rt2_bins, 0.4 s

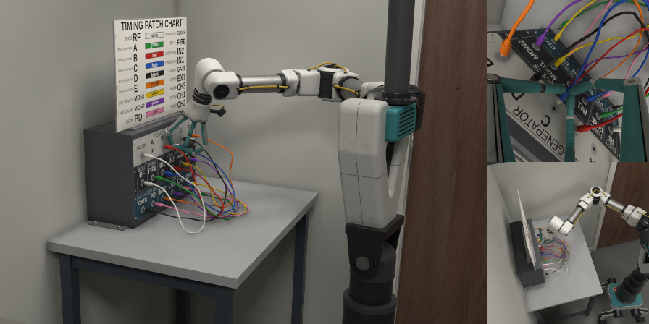R 724 -249 167, 40 -7 -91, -40 89 -24, 6, tips 0 -10 166, 5 7 166, -5 9 167. Base. Camera -414 1269 656, 50 -83 -26, -85 -52 2

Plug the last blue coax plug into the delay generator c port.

0 132 129 132 129 127 129 255 128 126 129 130 129 129 126 129 129 128 128 128
